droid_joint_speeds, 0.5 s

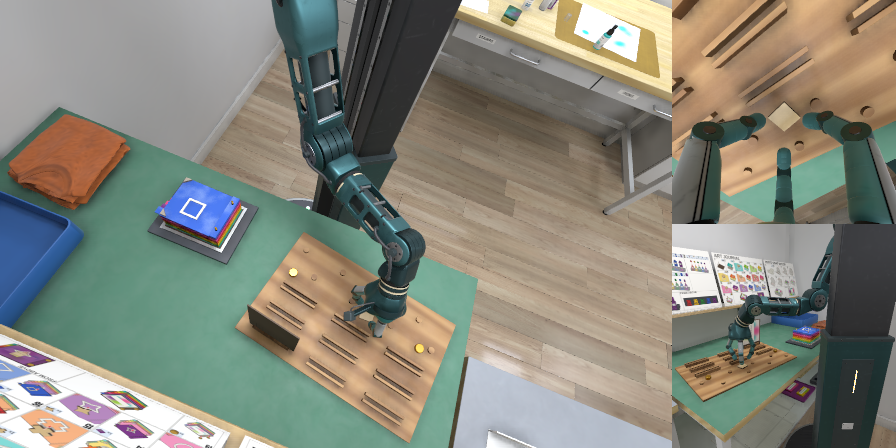R joints -110 18 77 -27 -65 -136, -39 445 53, 0 0 -100, -32 -95 0, 50, tips 0 -33 152, 29 17 152, -28 16 153. Torso joints 836. Base. Camera 215 558 863, -25 -39 -89, -95 26 15

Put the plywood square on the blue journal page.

[0.00, 0.03, -0.27, -0.06, 0.22, 0.13, 0.75, 0.000, 0.012, 0.000, -0.011, -0.006, 0.000, 0.014, -0.009, 0.000, 0.000, 0.000, 0.000, 0.000]
